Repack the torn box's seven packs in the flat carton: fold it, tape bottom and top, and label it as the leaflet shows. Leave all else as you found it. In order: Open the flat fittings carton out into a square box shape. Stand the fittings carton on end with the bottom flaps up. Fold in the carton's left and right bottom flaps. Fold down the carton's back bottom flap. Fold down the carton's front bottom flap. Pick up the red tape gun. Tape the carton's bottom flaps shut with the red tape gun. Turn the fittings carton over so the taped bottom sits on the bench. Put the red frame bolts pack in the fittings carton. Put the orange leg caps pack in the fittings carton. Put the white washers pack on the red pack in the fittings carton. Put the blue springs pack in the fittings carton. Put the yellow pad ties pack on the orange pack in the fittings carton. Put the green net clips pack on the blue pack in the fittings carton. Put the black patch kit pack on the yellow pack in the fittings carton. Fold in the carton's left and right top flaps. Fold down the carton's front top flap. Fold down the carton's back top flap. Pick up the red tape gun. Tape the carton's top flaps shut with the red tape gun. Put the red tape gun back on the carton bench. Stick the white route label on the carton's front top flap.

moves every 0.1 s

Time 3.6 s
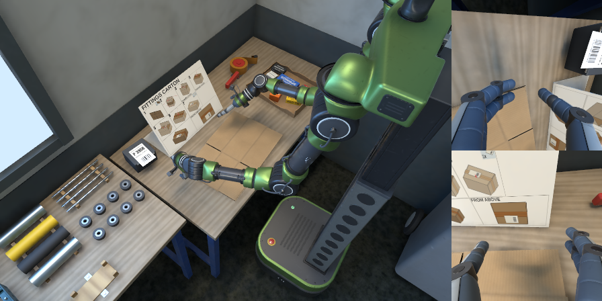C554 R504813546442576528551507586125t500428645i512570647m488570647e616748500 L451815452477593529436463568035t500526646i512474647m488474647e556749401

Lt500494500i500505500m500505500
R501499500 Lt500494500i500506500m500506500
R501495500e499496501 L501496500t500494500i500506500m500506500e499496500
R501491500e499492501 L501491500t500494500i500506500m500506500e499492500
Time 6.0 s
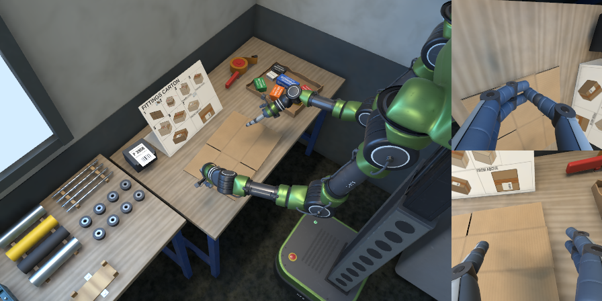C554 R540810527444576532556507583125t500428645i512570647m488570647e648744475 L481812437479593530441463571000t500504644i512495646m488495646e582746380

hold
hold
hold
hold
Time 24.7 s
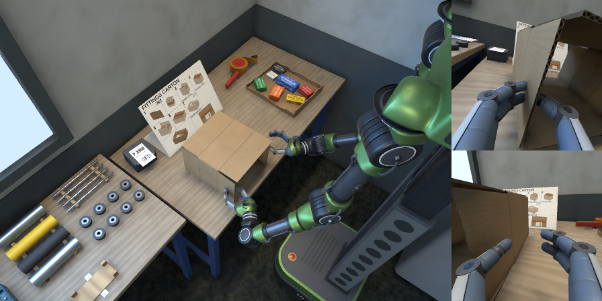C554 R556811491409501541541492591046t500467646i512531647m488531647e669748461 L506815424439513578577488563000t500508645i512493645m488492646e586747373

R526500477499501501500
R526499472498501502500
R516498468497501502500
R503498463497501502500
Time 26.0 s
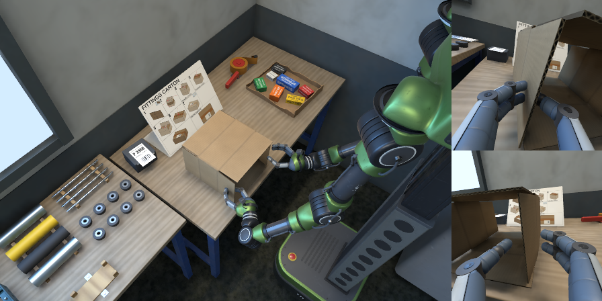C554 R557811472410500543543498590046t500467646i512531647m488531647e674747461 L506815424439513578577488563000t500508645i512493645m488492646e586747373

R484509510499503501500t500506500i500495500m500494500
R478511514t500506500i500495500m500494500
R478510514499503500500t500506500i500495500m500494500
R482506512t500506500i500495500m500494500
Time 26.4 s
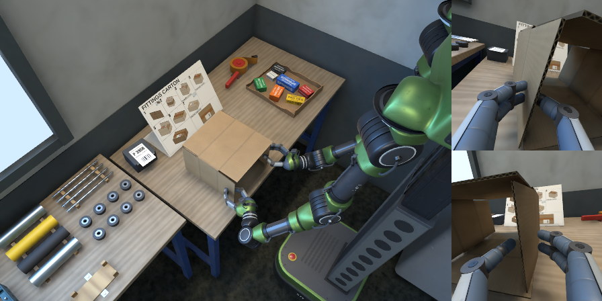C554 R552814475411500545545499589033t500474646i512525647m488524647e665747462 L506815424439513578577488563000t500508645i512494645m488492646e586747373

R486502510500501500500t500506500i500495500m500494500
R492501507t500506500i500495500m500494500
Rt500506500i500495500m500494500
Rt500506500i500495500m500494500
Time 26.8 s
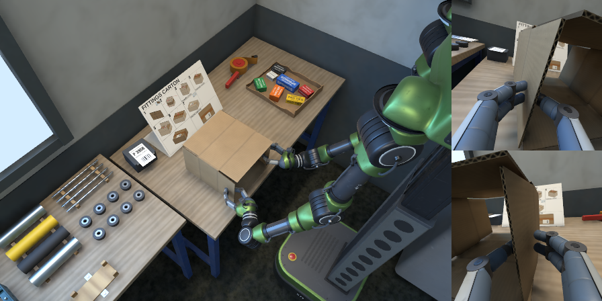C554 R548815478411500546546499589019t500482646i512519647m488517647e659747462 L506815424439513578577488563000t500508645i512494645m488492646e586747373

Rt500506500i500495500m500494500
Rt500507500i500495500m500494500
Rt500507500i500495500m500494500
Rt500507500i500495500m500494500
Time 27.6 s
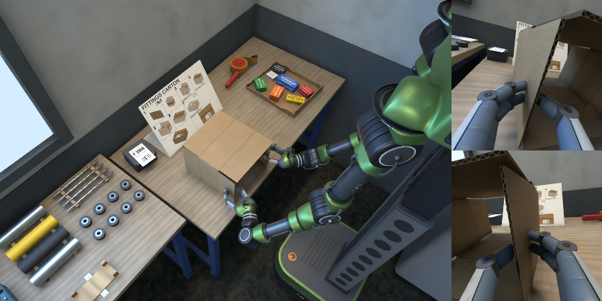C554 R548815478411500546546499589002t500491646i512510647m488510647e659747462 L506815424439513578577488563000t500508645i512494645m488492646e586747373

R507498508499487501500t500522488i500485493m500482492 L503498503490509508500
R507496507499487501500t500527483i500480490m500477489 L503494503490509507500
R506491505498491499500 L503489503492506504500
R505479505496496495500t500526484 L504477505494503497500
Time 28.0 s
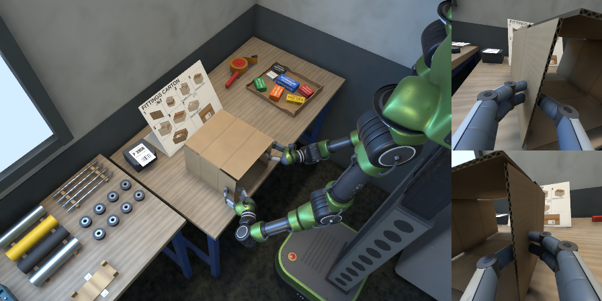C554 R549814480406500535535500594000t500493645i512510646m488508647e661747463 L507814425444517581582499557000t500508645i512493645m488492646e588747373

R506466507493498491500m500479490 L506465509492501492500
R507455511491499488500 L508455513490500488500
R508448515488499485500 L509449516488500485500
R508446519487501483500 L508447519487499483500
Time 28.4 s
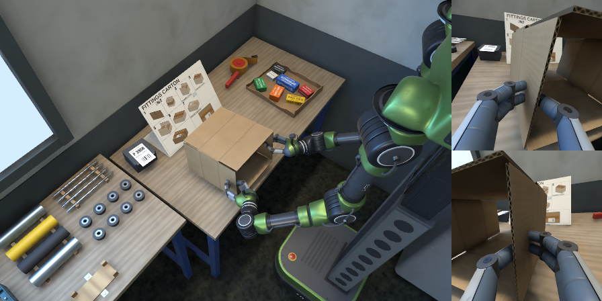C554 R550805482406511533534504594000t500493645i512510646m488508647e676747458 L508805428446529579582497557000t500508645i512493645m488492646e601748374

R506447521487503481500 L506447521486497482500
R504449522487506480500 L505450523485495482500
R503452523488507480500 L504452523484493483500
R502454524488507480500 L503454524484493484500
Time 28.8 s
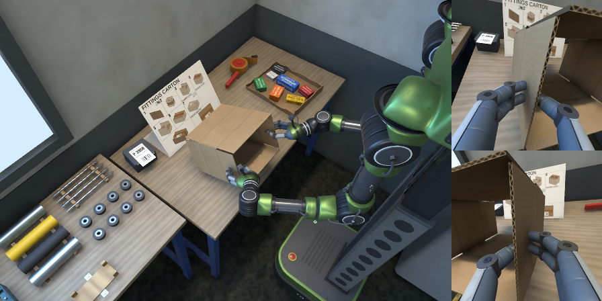C554 R552787489414538533539510591000t500493645i512510646m488508647e684746454 L510788435452554569578490562000t500508645i512493645m488493646e607747373

R501457525489507479500 L502457525484492484500
R500461526489507478500 L501460526484493484500
R499465526489507478500 L499464527483493484500
R498469527489507478500 L498467528482494484500
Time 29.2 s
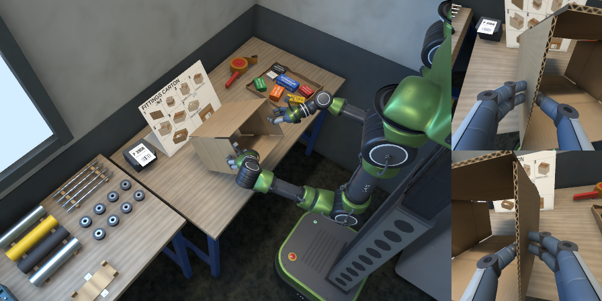C554 R552775497427560533548511587000t500494645i512510646m488508646e679747456 L510775443458573554571490569000t500508644i512493645m488492646e602748373

R497472528490507477500 L497471528482494484500
R496476529490507477500 L496474529481494485500
R495479529491506477500 L496478529481494485500
R495482529491505477500 L495482530481495485500
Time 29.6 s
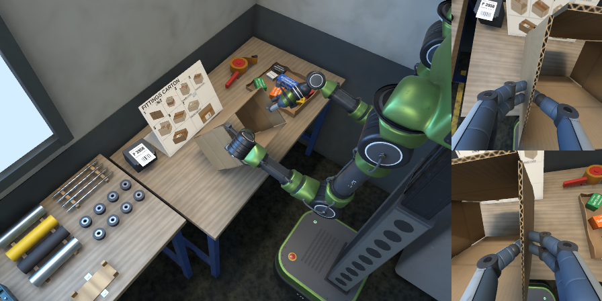C554 R551768506447579530556507582000t500494645i512510646m488508647e664747463 L509768452469589535565493575000t500507644i512493645m488492646e587746381

R494485529491504477500 L494486531481495485500
R493489530491503477500t500524486i500479489 L493490531481496485500
R492493531489502478500 L492494531482497484500
R492497531488501479500 L491498531484498482500
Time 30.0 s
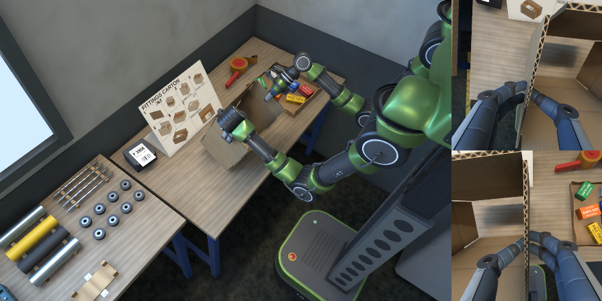C554 R549765515470593523560500580000t500494645i512510646m488508647e646744474 L507765461484598514561499579000t500507644i512493645m488492646e572741393

R492500532486500480500 L491502532485499481500t500480489m500523487
R491504532486499480500 L490506532486499481500
R491508532486499481500 L490509532486499481500
R492511527488499484500 L492512527488499484500
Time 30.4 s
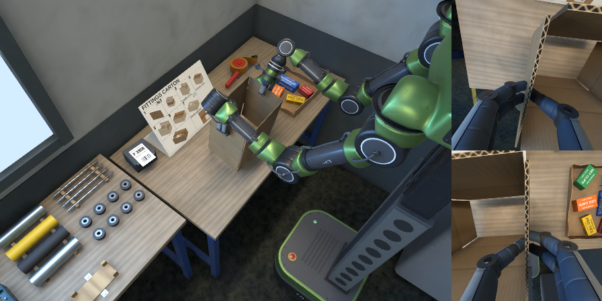C554 R546766523488599510560499580000t500494645i512510646m488508647e630736487 L504766470502600500561499580000t500507644i512494645m488492646e558731406

R496513518492499489500 L496514517
R497513506497500494500 L501513510495499496500
R496509494502500496500 L507509508496499501500
R492506485506500496500 L512506511495500504500
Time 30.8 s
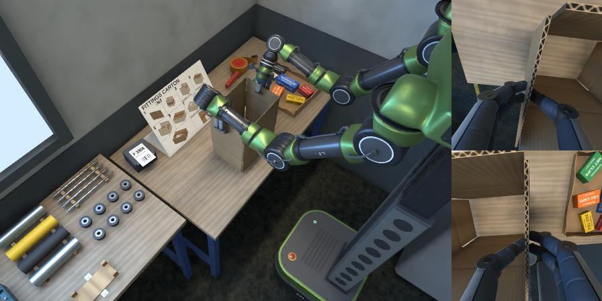C554 R544771529502600501560498580000t500494645i512510646m488508647e624731492 L503771476514599489560500580000t500507644i512494645m488492646e552725413

R488505481508500495500 L515505516493500506500
R486507480509499494500 L515507519492500506500
R485509480509499494500 L515509521492499507500
R487509482507499495500 L514509518493500506500
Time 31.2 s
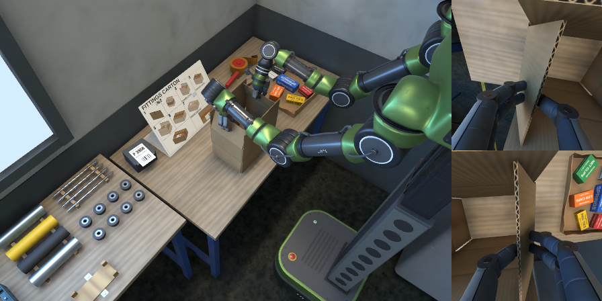C554 R541773524509599511559486579000t500494645i512511646m488509647e621730489 L507773480507598481559511580000t500508644i512493645m488492646e555724417

R490506486505500498500
R495502490 L508502507
hold
hold
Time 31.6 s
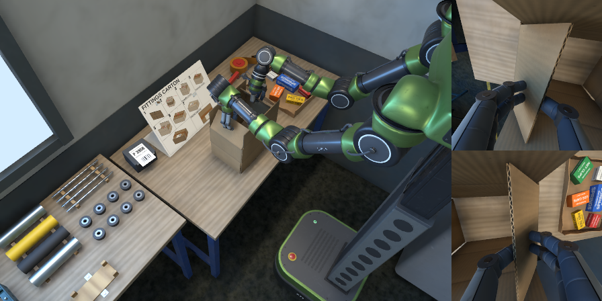C554 R540775522512598516559480578000t500494645i512511646m488510647e619730487 L508775483503597476559518579000t500508645i512491645m488492646e556724419

Rt500524486i500477488m500477489
Rt500519489i500481491m500481491 L504500503501500499500t500482490i500515493m500519490
Rt500508496i500492497m500493497 Lt500493497i500506498m500508497
Rt500499500i500501500m500501500 Lt500501500i500499500m500499500
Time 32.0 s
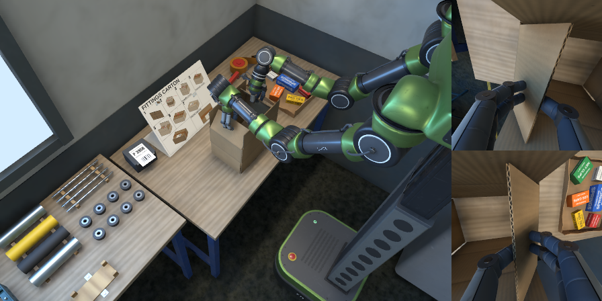C554 R540775522512598516559480578000t500494646i512511647m488510647e619730487 L508775483503597476559518579000t500509645i512491645m488491646e556724420

R498498496499499501500t500498500i500502500m500502500 Lt500502500i500498500m500498500
Rt500496500i500501500m500501500 Lt500503500i500498500m500498500
Rt500495500i500501499m500501499 Lt500504500i500498500m500498499
Rt500487500i500507498m500507498 Lt500512500i500490500m500491499
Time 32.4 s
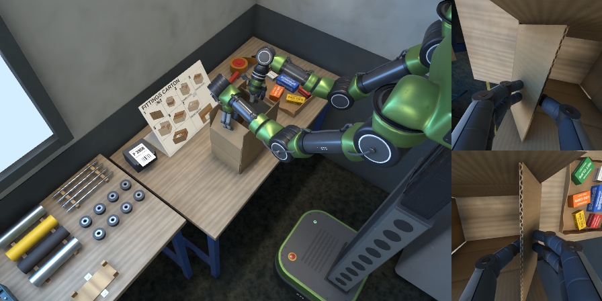C554 R539775521511598515559481579010t500490646i512518648m488516648e619730487 L509775484503597476559517579009t500512645i512486646m488485647e556723420

Rt500486500i500511498m500510498 Lt500519500i500479499m500482498
Ri500510498m500509498 Lt500525500i500471499m500473498
Ri500507499m500505498 Lt500527500i500462497m500465497
Lt500527500i500471499m500461495
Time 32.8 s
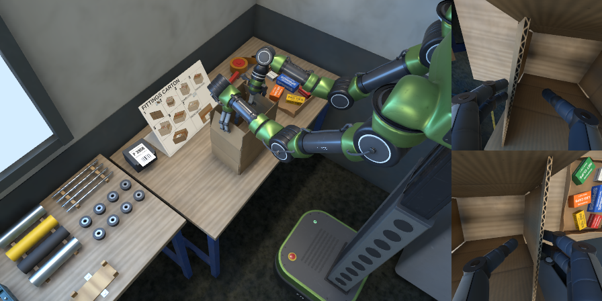C554 R539775521511598515558481579034t500477646i512530646m488527646e619730487 L509775484504597477559517579064t500538646i512456646m488457645e556723420

Rt500499500i500499500m500498500 Lt500527500i500479501m500467496
Ri500495501m500497501 Lt500527499i500480501m500479500
Ri500492501m500496501 Lt500519499i500487501m500497504
Lt500511499i500493500m500500504
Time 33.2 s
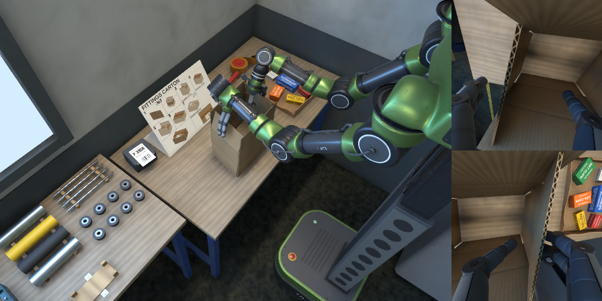C554 R539775521511598515558482579033t500476646i512527647m488524646e619730487 L509775484504597477559517579126t500571646i512427646m488425644e556724420

Ri500495500
Ri500496500
hold
R500498499 L501497499
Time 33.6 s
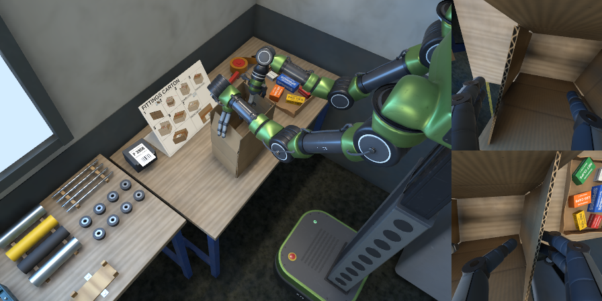C554 R539775521511598515558482579030t500476646i512524647m488523646e619730487 L509775484504597477559517579126t500575645i512426646m488426647e556724420

R498487496 L503486502
R496472494499500502500i500498499 L506472504501500500500
R492453495495502512500i500498499 L507463503507499499500
R491442499491503525500 L507461497514498498500
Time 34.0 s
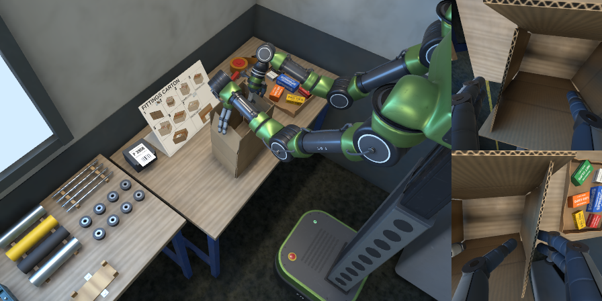C554 R537768520508599514559484579029t500476646i512522647m488523646e618730487 L510769485504598478559515579126t500575645i512426646m488426647e557723420

R498445514486505538500 L508464491521498497500
R508457530483505546500i500501500 L510465487526499497500
R521478546483505546500 L512467484530499498500
R529498555485505542500 L515470482532499499500
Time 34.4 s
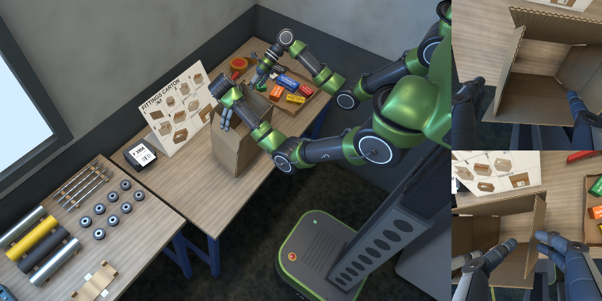C554 R536755524472596500562518576029t500476646i512522646m488523646e630735490 L512759483506600499558497582126t500575645i512426646m488426647e560731410

R528509551488504532500 L516475481531500499500
R523513540492504523500 L516481481527500500500
R514509524 L511488486519500500500
R507505511498501506500 L506494491511500500500
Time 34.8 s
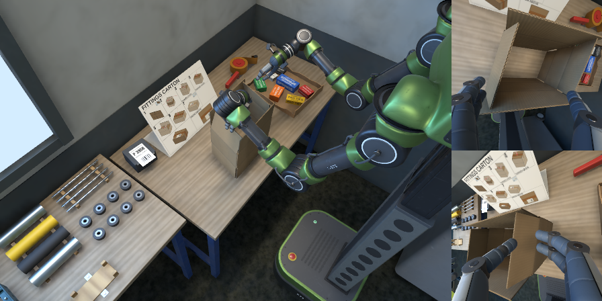C554 R543756540440579490553549569029t500476646i512522646m488523646e641738493 L517751478506594533557469576126t500575645i512426646m488426647e567738398

hold
R501500500
hold
hold
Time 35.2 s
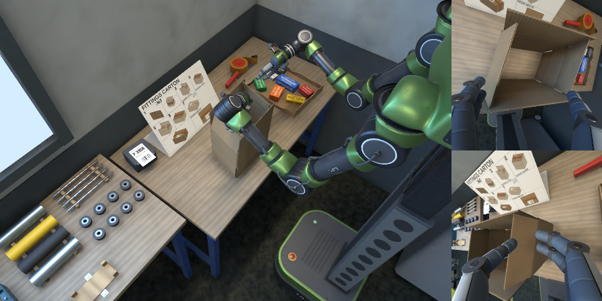C554 R544757541439578490553550569029t500476646i512522646m488523646e641738493 L518751477506593537557466574126t500575645i512426646m488426647e568739397

hold
hold
R501499498 L502498498
hold
hold
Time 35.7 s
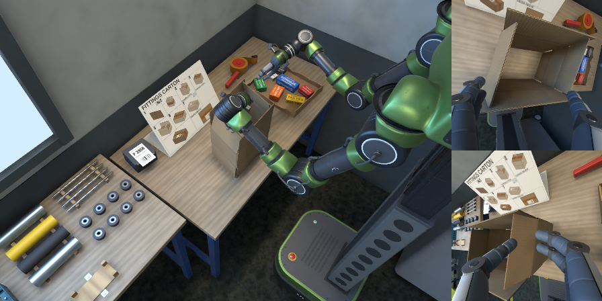C554 R544757541439578490553550569029t500476646i512522646m488523646e641738493 L518751477507593537557466574126t500575645i512426646m488426647e569739397

hold
R496508492t500504500i500497500m500497500 L499509499
R490517485t500505500i500496500m500496500 L496517498500499500500
R486523480500499500500t500505500i500496500m500495500 L496524499
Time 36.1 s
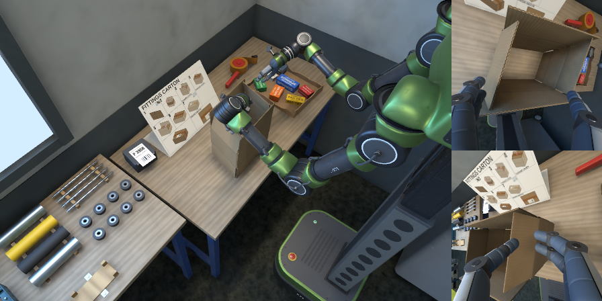C554 R542760538439579490553550569023t500480646i512520646m488520646e641739492 L517753477506593537557466575126t500575645i512426646m488426647e569740396

R486523480t500505500i500496500m500495500 L498524500
R487520482t500505500i500496500m500495500 L503522503500499500500
R488519484t500505500i500496500m500495500 L507519506
R486515484t500505500i500496500m500495500 L512515510
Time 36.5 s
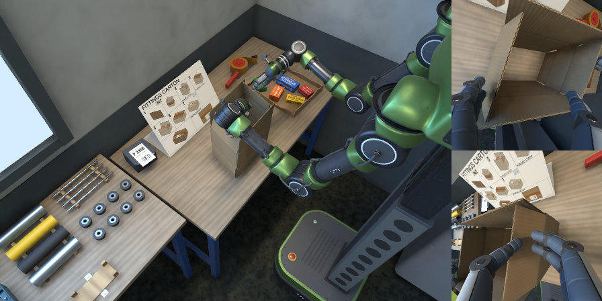C554 R538767533439579489552550569012t500486646i512515646m488514646e641739489 L518761478506593537556466575126t500575645i512426646m488426647e571740395

R483513482t500505500i500496500m500495500 L516511513
R482513481t500505500i500496500m500495500 L519511516499500501500
R483515480t500504500i500496500m500495500 L520514518498500502500
R486517482t500503501i500496500m500495500 L518519519497500503500m500505502
